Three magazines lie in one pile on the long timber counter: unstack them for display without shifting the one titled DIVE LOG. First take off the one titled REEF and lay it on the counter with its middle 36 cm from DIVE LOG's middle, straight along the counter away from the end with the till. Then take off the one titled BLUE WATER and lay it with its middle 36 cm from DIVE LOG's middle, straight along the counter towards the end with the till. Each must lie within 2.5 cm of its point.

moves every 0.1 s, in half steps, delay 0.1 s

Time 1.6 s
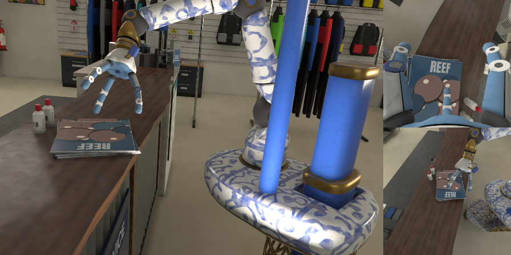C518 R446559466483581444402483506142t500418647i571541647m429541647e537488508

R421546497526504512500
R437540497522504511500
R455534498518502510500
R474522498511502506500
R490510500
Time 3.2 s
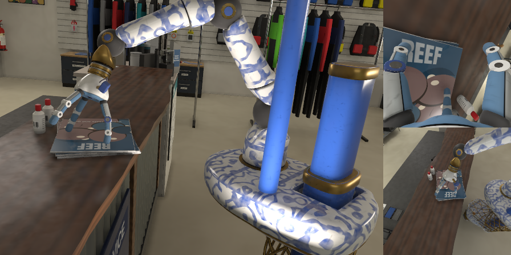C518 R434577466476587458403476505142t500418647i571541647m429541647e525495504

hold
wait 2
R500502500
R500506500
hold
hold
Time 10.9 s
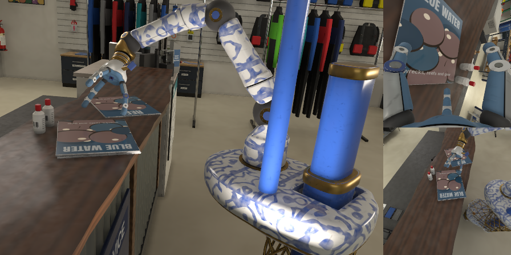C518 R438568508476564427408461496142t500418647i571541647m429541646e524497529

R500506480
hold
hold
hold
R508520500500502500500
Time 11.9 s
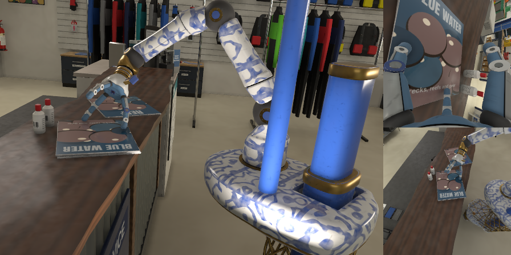C518 R439577504474560425408460500142t500419647i571541647m429541646e524498530

Rt500499500
hold
hold
R504498511500500500500t500498499
R512492527
R526494561t500498499m499499501
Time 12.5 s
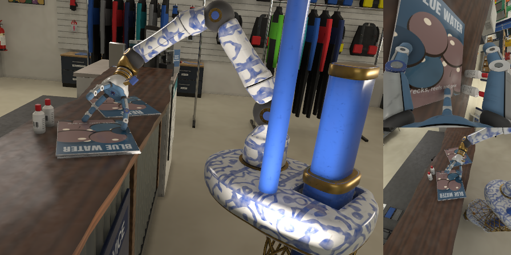C518 R441577506474561425408461500142t500418647i571541647m429541646e524498531

R538498580502500500500t500499500m499500500
R528508561t500501500
R509512523
R495510493t500501500
R492504480
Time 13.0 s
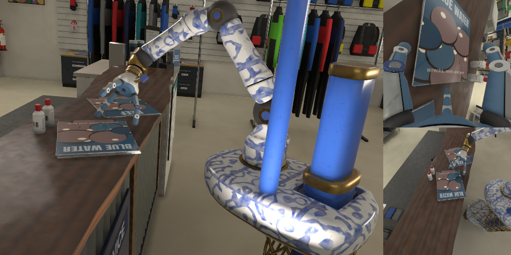C518 R446578517474561425408461500142t500418646i571541647m429541646e526498535

R494500472
R497498467
R502498464
R507500460m501500501
R509502449498500498500m502499501
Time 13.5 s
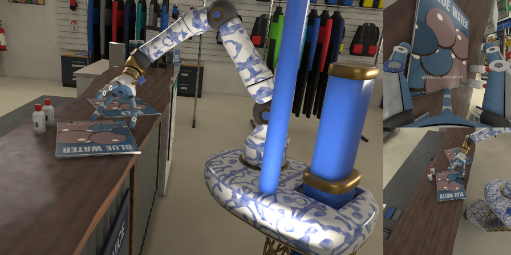C518 R445578510474562426408461500142t500418646i571541647m428542646e526497532

R510502435497500495500
R508502418
R506502405m502496501
R502504396500496500500m502495502
R497504393500494502500m502494502
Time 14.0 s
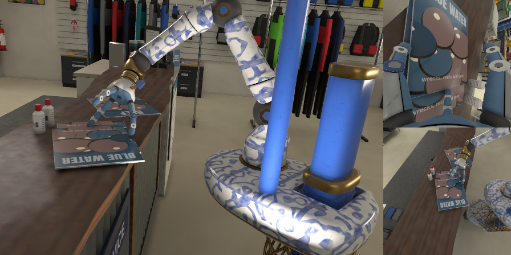C518 R447578490475561425407462500142t500418646i571541647m429544646e529493525

R488504395498492502500
R484504394498492500500m502494502e474510468
R480504393498490500500t500501501e468514466
R476502392496490501500m502494502e464518468
R476502394496490501500m501494501e463522471
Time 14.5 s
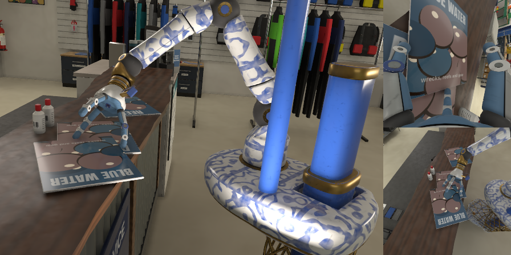C518 R443578464480562424408461493142t500417646i571541647m429542647e523496516

R479504397496492501500t500502501m501494501e465524472
R485504417496494501500t500503501e473520476
R490502441
R492502461496498499500
R495502474498498500500t500504501
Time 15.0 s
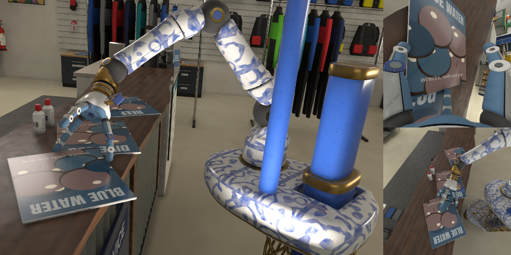C518 R439578443484560422409460488142t500417646i571541647m429541646e517500510

R500502492
R501504504
R500506508
R497508503t500502501
R495506485498500500500
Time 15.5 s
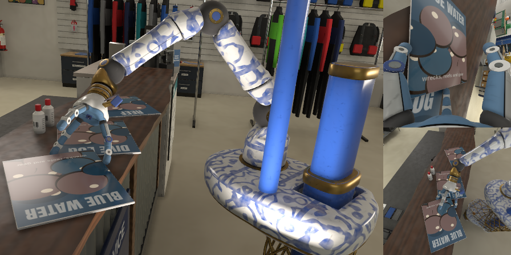C518 R440579442484560422409460488142t500419647i571541647m429539647e517500510

R494506462498498500500t500501501m502498501
R494504445
R497504438m501497501
R501502441
R501502449496500499500t500499500m500497501
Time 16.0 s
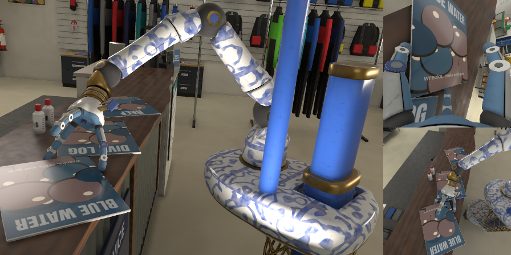C518 R439580431485560421409460487142t500419647i571541647m430540647e514502505

R500502461
R500502473
R500504480
Rt500500499
hold
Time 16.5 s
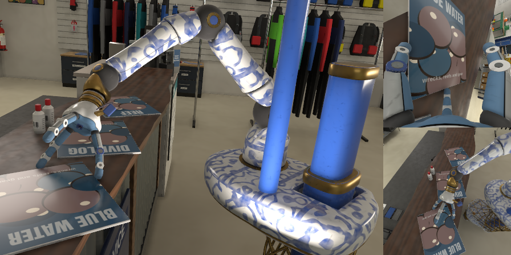C518 R439579424484559421409460488142t500418647i571541647m429541647e514503503

hold
hold
hold
R502496509
R504488517
R505472515
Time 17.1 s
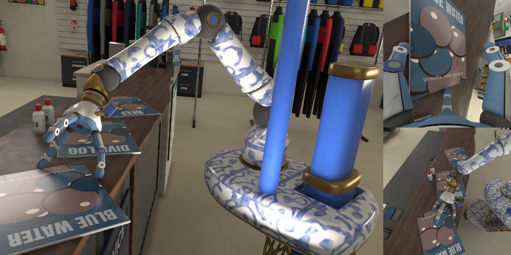C518 R440578426485559421409460488142t500418646i571541647m430538648e515502504

R504458509m500501500
R511438506m500503499
R518422512m499503499
R530412521
R539414527
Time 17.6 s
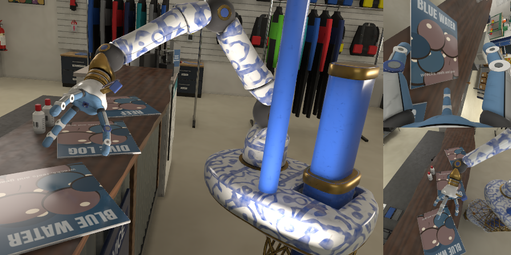C518 R445560429484559421409460488142t500418646i571541647m429541647e524495505

R547422529
R547434529500498500500
R540452523
R529466519
R516482510
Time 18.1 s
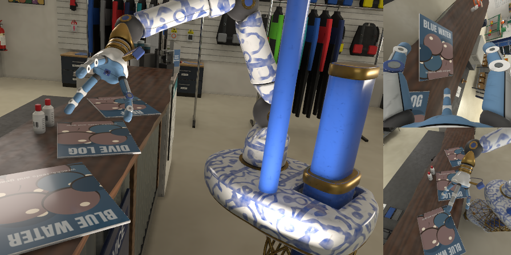C518 R454547435485559420409460488142t500418646i571541647m429541647e538487508

hold
hold
hold
hold
hold
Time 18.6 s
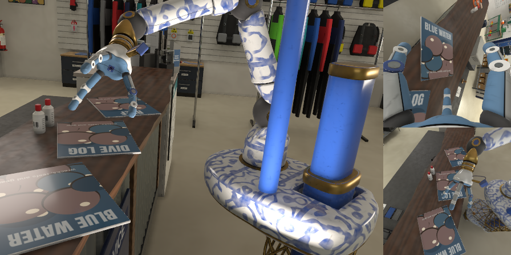C518 R455546435485559420409460488142t500418646i571541647m429541647e539487508

hold
hold
hold
hold
hold
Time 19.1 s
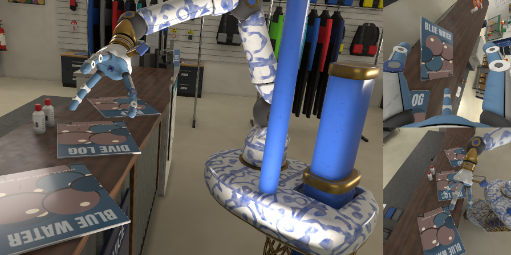C518 R455546435485559420409460488142t500418646i571541647m429541647e539487508

done
